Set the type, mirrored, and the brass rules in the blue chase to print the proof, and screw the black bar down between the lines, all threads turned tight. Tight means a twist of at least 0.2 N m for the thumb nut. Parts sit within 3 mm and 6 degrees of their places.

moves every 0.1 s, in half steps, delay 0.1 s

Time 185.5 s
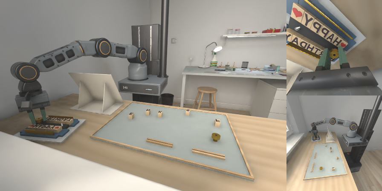C519 R394572377500600500412500452024e444502443

R500500500497612500500
R500500500497610500500
R500500500499608498500
R500500500499612498500
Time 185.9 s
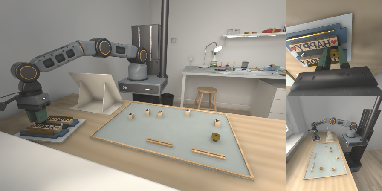C519 R394572377500600500406500534024e444502443

R500500500499612498500
R500500500499610498500
R502500499497610500500
R502500499497612500500
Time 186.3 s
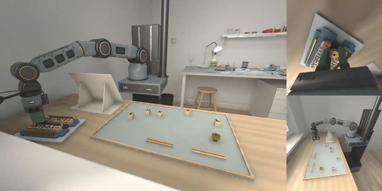C519 R394572377499600500464499593024e444502442

R502500499496610498500
R502500499496610498500
R500500500497610500500
R500500500497610500500
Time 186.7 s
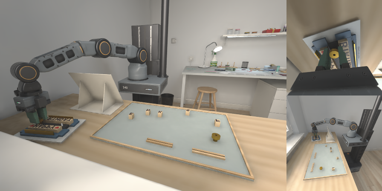C519 R394572377500600500536500593024e444502443

R502500499497612500500
R502500499497610500500
R502500499497610500500
R502500499497612500500
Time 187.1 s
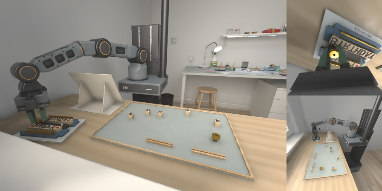C519 R394572377500600500597500525024e444502443

R502500499497604500500
R502500499499564498500
hold
hold
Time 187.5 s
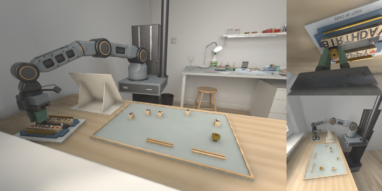C519 R394572377500600500597500476024e444502443

hold
R502500499500500500510
R500500500500500500508
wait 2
R500500500500474500500
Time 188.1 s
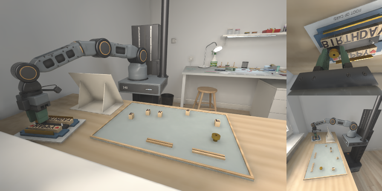C519 R394572377500600500597500476034e444502443

R500500500500430500500
R500500500500400500500
R500500500500392500500
R500500500501390502500
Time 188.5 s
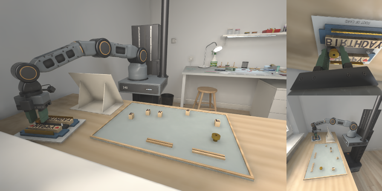C519 R394572377500600500595500531032e444502443

R500500500501388502500
R500500500500388500500
R500500500500390500500
R500500500501390502500
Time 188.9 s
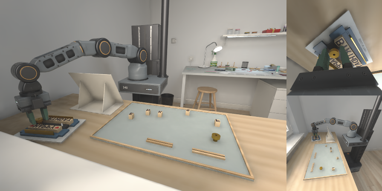C519 R394572377500600499540501592032e444501443

R500500500501390502500
R500500500501390502500
R500500500501390502500
R500498500501390502500
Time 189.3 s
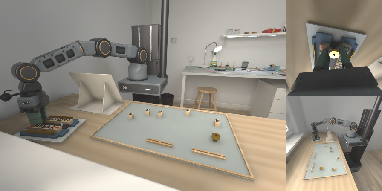C519 R394572377500600499457500590032e444501443

R500500500502390499500
R500500500502390499500
R500500500501392502500
R500498500501390502500
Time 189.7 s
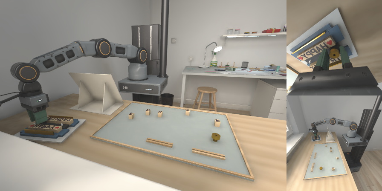C519 R394572377500600500404500529032e444502443

R500500500501388502500
R500502500500388500500
R500500500500390500500
R500500500501390502500
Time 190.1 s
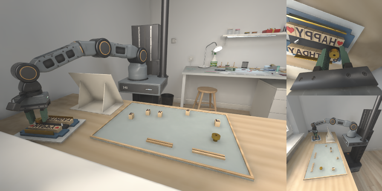C519 R394572377500600499410500456032e444502443

R500500500501390502500
R500498500501388502500
R500500500501390502500
R500500500500390500500
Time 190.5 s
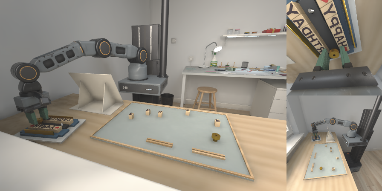C519 R394572377500600500484500401032e444502443

R500500500500390500500
R500500500501414502468
R500500500500460500500
R500500500500490500500
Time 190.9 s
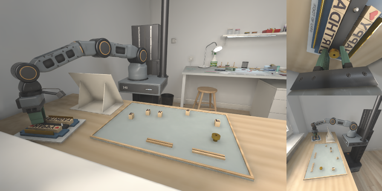C519 R394572377500600500548500412032e444502443

hold
hold
hold
R500500500500526500500
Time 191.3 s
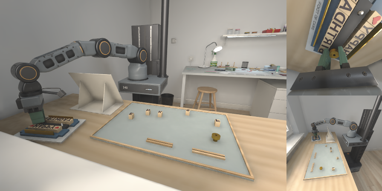C519 R394572377500600500552500414024e444502443

R500500500500570500500
R500500500499600498500
R500500500499608498500
R500500500499610498500
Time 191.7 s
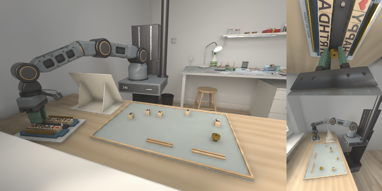C519 R394572377500600500509500400024e444502443

R502500499497610500500
R502500499497610500500
R502500499497612500500
R500500500497610500500
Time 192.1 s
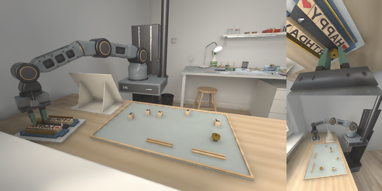C519 R394572377500600500423500436024e444502443

R500500500497608500500
R500500500499610498500
R500500500499612498500
R500500500497612500500
